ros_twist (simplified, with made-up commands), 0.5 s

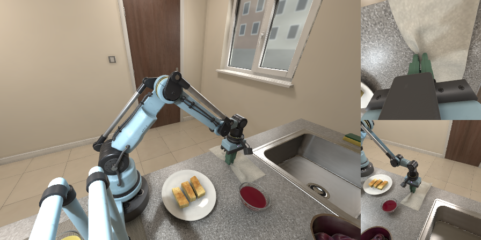R 461 -27 925, 0 0 -100, 100 -2 0, 7. Camera 40 -358 1404, 39 79 -47, 90 -44 0

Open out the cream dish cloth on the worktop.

twist: {linear: {x: 0.008, y: -0.001, z: 0.039}, angular: {x: 0.00, y: -0.01, z: 0.00}}
gripper: {position: 0.004}
